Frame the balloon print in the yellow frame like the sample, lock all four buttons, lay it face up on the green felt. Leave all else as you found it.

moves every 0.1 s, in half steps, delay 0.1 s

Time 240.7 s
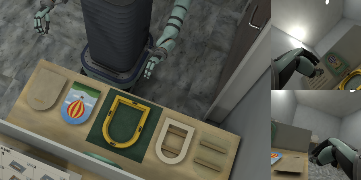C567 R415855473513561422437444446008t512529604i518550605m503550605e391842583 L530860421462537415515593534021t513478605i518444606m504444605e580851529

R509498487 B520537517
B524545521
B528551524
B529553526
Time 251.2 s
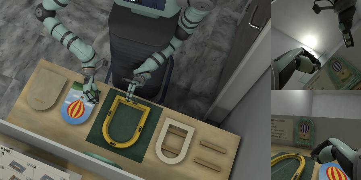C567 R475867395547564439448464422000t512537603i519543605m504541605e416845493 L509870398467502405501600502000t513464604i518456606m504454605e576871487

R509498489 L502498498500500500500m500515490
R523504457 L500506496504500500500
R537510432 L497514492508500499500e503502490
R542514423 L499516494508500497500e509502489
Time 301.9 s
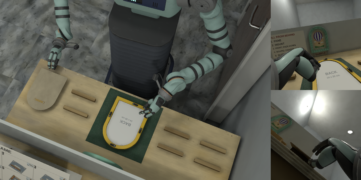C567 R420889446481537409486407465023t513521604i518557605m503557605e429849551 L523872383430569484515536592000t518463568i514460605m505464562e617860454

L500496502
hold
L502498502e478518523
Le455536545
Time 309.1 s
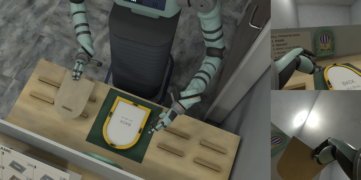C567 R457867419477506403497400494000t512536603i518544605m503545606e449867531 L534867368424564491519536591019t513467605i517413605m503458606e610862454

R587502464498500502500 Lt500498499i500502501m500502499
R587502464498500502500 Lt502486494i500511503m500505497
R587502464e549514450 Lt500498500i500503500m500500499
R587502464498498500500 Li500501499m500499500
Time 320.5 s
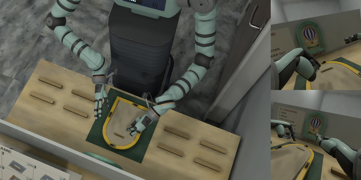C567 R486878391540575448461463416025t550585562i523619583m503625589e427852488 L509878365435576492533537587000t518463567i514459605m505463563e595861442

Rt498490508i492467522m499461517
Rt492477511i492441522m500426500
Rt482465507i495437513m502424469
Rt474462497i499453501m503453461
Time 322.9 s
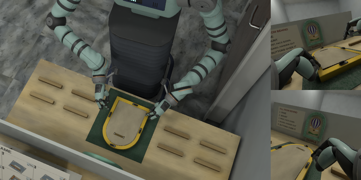C567 R486878391540575448461463416000t518537568i514540605m505537562e427852487 L530889386435575492533537587000t518463567i514459605m505463563e616863464

L494498503
L496494500
L487474489
L475452477
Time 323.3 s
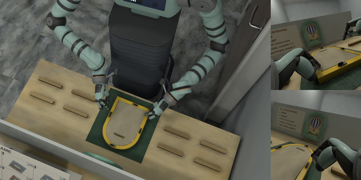C567 R486878391540575448461463416000t518537568i514540605m505537562e427852487 L528887385435576492533537587000t518463567i514460605m505463563e614864463

L462454464
L452466453
L448476447
L446482446
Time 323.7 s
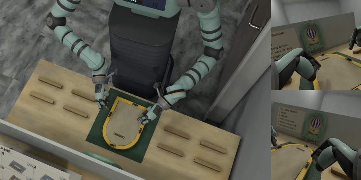C567 R486878391540575448461463416000t518537568i514540605m505537562e427852487 L518879375435575492533537587000t518463567i514460605m505463563e605863452

L448486447
L455490455
L473492473
hold
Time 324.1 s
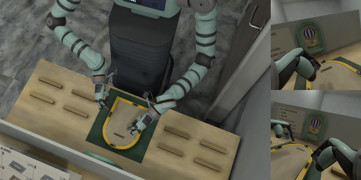C567 R486878391540575448461463416000t518537568i514540605m505537562e427852487 L509878365435576493533537587000t518463567i514460605m505463563e595861442

hold
hold
hold
hold
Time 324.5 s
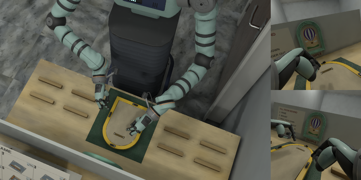C567 R486878391540575448461463416000t518537568i514540605m505537562e427852488 L509878365435576492533537587000t518463567i514460605m505463563e595861442

L502498502
L502498502
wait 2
R500516504 L504524498
R500534504 L506550495
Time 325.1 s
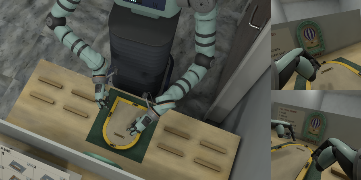C567 R486879391540575448461463416000t518537568i514540605m505537562e427853488 L509880365435576492533537587000t518463567i514460605m505463563e595861442

R500534502 L506548497
R500530502500500502500 L504538500498500500500
R500526502 L497530506
R500520502 L493524511
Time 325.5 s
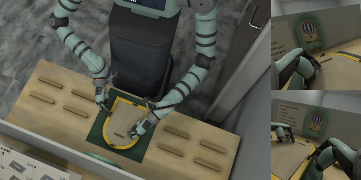C567 R486887391539576448461462416000t518537568i514540605m505537562e430855490 L510889364434575491532539586000t518463567i514460605m505463563e596861442

R508510497 L490520515
R513502490 L487520513
R513500487 L489520507i500504499
R515500486
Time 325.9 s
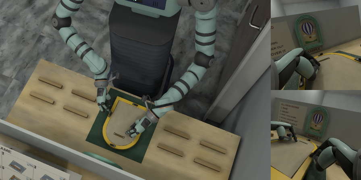C567 R488888390539576448461462416000t518537568i515539604m505537562e432856488 L509889367434574490532540586000t518463567i514454606m505463563e595861443

R515498488 Li500506498
R515498486
R512500485i500503501 Li501507498
R510500483 Li501508498
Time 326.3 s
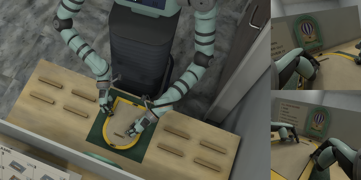C567 R490888388539576448461462416000t518537568i515537603m505537562e434856486 L508889367434574490532540586000t518463567i513453606m505463563e594862443

R506500483500500500500i499505502 Li501509497
R504500481i499507502 Li501510497
R502500482 Li502512496
R498498482 Li502512496
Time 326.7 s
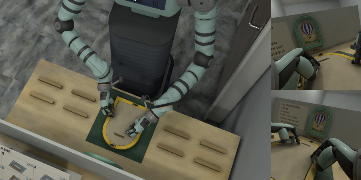C567 R491888385539576448461462416000t518536568i515536603m505537562e435856484 L508889366434574490532540586000t518463567i514455606m505463563e594862443

R496486482i498509503 Li502513495
R493472475i498511504
R492468445i498511504
R493474416i499505502e519474439 Li502515494
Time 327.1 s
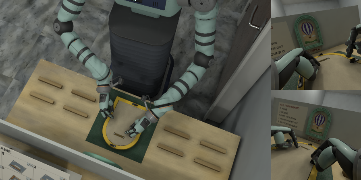C567 R490884378539576448461462416000t518537568i514543606m505537562e435852478 L508889366434574490532540586000t518463567i514455606m505463563e594862443

R493484404i500498499 Li502516494
R493492400i501496499
R491500402 Li501514494
R492506414 Li501512495
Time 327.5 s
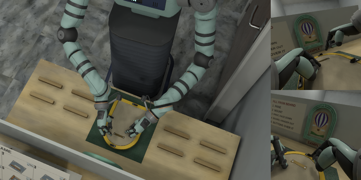C567 R488883357539576448461462416000t518537568i515540605m505537562e444846462 L508889366434574490532540586000t518463567i516459605m505463563e594862443

R494504450
R498500484
hold
hold
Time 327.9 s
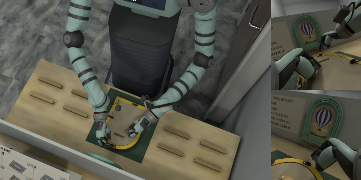C567 R488883350539576448461462416000t518537568i515540605m505537562e449843458 L508889366434574490532540586000t518463567i514460604m505463563e594862443

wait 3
R500500498
hold
hold
Li502510495
hold
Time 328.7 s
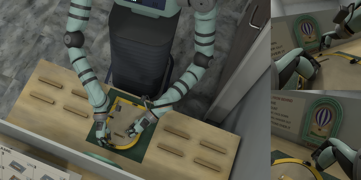C567 R488884350539576448461462416000t518537568i515540605m505537562e450843457 L508889366434574491532540586000t518463567i514460605m505463563e594862443

R500504498 L500520498
R500516498 L499522488i502512495
R500522498 L500522486i502510495
R500522498 Li502508496
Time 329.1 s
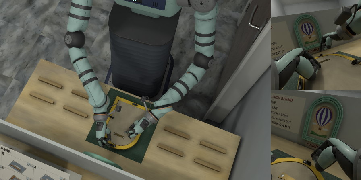C567 R488886350539576448461462416000t518537568i515540605m505537562e452844458 L507889364433574491532540586000t518463567i516466602m505463563e594860441

R504514504
R508506515e489506509 Li500502499
R508500519e481506512 Li500501500
R508500517e487506511 Li499500500
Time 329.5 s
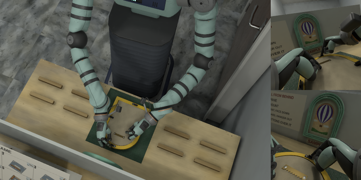C567 R489888352539576447461462416000t518537568i514543605m505537562e451845459 L507889364434574491532539586000t518463567i516469601m505463563e594860440

R510500515i500496499
R511500513i500495499 Li499498501
R513500509
R515500506i501493498 Li499497502
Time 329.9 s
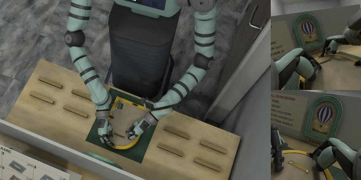C567 R490888355539575447461462416000t518537568i513547606m505537562e450846461 L507889364434574491532539586000t518463568i516468601m505463563e594860440

R517500504i501492498 Li499496502
R518500502i501491498 Li498495502
R520500498i501490497 Li498494502
R519500492i502490497
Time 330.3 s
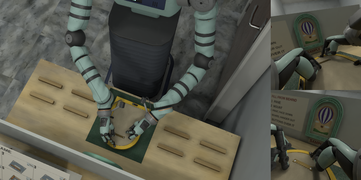C567 R492888356539576447461462416000t518537568i514545606m505537562e451847461 L508889364434574491532539586000t518464568i516466602m505463563e594860440

R515500490i502490496 Li497493502
Ri502489496 L500522498i497492503
R517488508i502489496 L502520500i497491503
R522468536i502491497 L507516505
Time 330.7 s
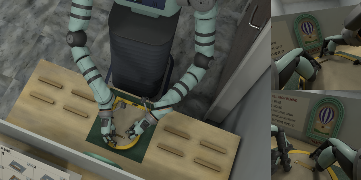C567 R493888355539576447460462417000t518537568i514541605m505537562e451847461 L508889364434575491532539586000t518464568i515465603m505463563e594860441

R523460562i502492497 L509508507
R519472580i500501500 L508496503i496491502
R520482588 L510478517
R522488592 L515458545i497495501
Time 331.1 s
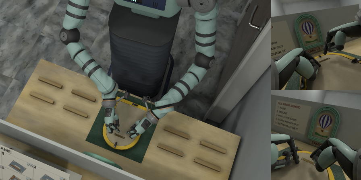C567 R498882369539576448461462416000t518536568i516536603m505537562e441850470 L510888365435575492533538587000t518463567i514457605m505463563e596862444

R521494594i499502501 L522454568i500501500
R520506590 L527466583i500503499e522526574
R515510565 L530480589i501504499
R505506530i500502501 L530490589
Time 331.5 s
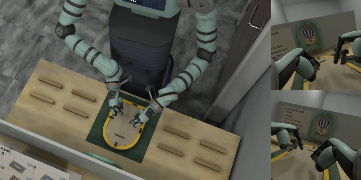C567 R502882388539576447461462416000t518537568i515538604m505537562e437855480 L515881381435575491533538586000t518463567i514458605m505463563e601867460

Ri500502501 L528500587
L527510583
L519512562
L507506529
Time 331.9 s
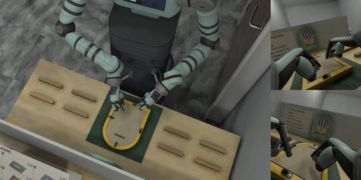C567 R502883390539576448461462416000t518537568i515540605m505537562e437856481 L521882399435575491532538587000t518463567i515460605m505463563e607869476

L501500508
hold
hold
L500498502
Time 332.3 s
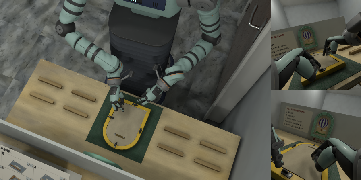C567 R502883390539576448461462416000t518537568i515540605m505537562e437856481 L521882401435575492533538586000t518463567i515460605m505463563e608868477

hold
R500498504 L500498504
R500498504
hold
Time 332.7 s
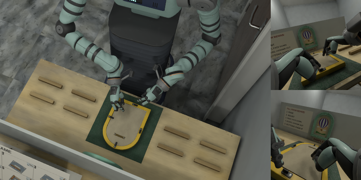C567 R502883390539576448461462416000t518537568i515540605m505537562e437856481 L522882401435575492533538586000t518463567i515460605m505463563e608868477

L500498502
hold
R500500502 L500500502
R498520498e511510511 L500512500
R495542494500500498500 L502524500
R500540500 L502526500
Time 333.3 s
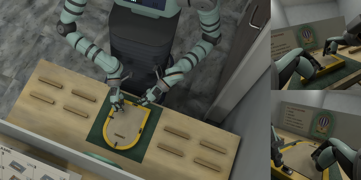C567 R502888390540575448461462416000t518537568i515540605m505537562e439857483 L522885401435575492533538586000t518463567i515460605m505463563e609868477

R507526507 L500522500
R511520513 L495510491
R513520511 L490502479
Ri500495499 L490500479
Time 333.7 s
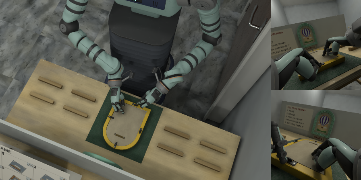C567 R503890392540574446461461417000t518537568i515548607m505537562e441859484 L521888399435575492533538586000t518463567i515463604m505463563e608868475

L492498481i499497501
Ri500491498 L492500483i499496502
Ri500490497 L488500485i498492503
Ri500489497 L485500488i498489504
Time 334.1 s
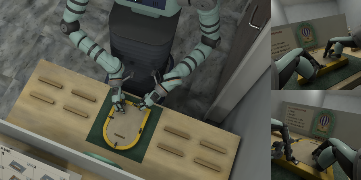C567 R504890392540574446461461417000t518537568i514549607m505537562e441859485 L519888396435575492533538586000t518463568i516468601m505463563e606868472

Ri501487496 L483500490i498487505
R500518498i501486496 L483500492i498488504
Ri501485495 L481500494i498487504
Ri502484495 L479500496i497487504
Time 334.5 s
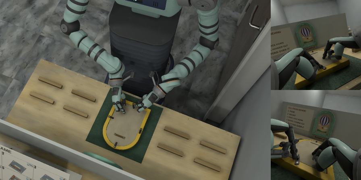C567 R504889392540574446461460417000t518537568i513549607m505537562e441859485 L517888395435575492533538586000t518463568i515463604m505463563e604869471

Ri502484495 L481496496i498491503
Ri503483494 L496480478i498490503
Ri503482493 L509464455i498491502
Ri503481493 L519470437i500499500
